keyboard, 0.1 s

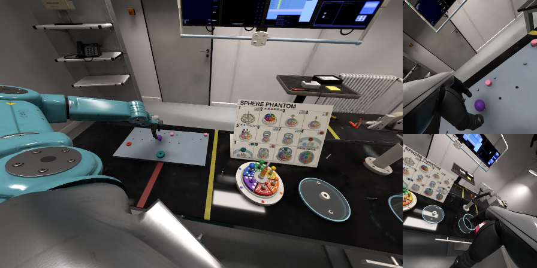R 474 144 -68, 0 100 0, 63 0 77, 96, tips 15 -12 123, 21 106 124, 4 106 125. L -236 478 542, 0 100 -1, 2 -1 -100, 30, tips 15 -16 124, 15 -77 125, 6 -43 74. Base. Head 39 42. Camera 571, 0 67 74, 100 0 0

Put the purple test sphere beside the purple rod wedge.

L> a4 f1 w2
